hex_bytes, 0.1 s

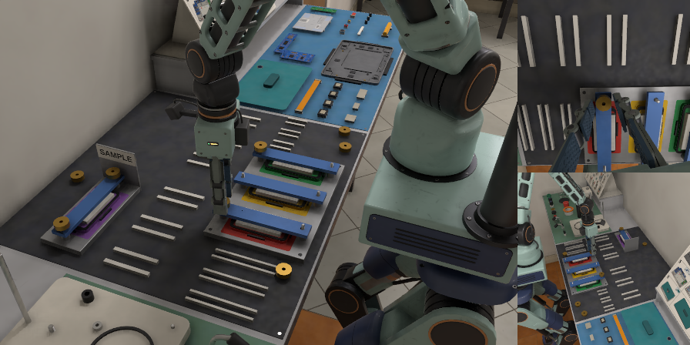R -68 629 732, 0 100 1, 12 -1 99, 37. Base. Camera 1477, 0 62 79, 100 0 0

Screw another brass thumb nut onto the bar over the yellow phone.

8008017C0800800800BAD800800800
